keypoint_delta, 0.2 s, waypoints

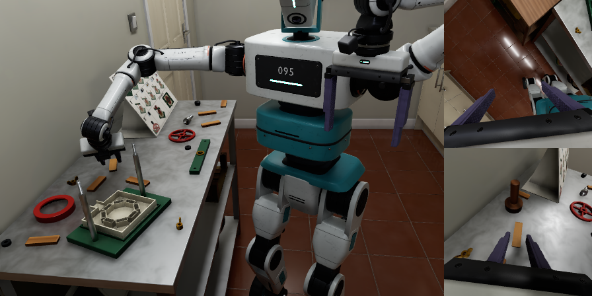R -432 597 1108, -16 74 65, 97 0 24, 44. L 266 337 682, 0 100 0, -78 0 63, 128. Base. Camera 641, -3 46 89, 100 7 0

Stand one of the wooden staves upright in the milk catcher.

R499522501500501499500502499 L500500500500500500499500500 B499500500
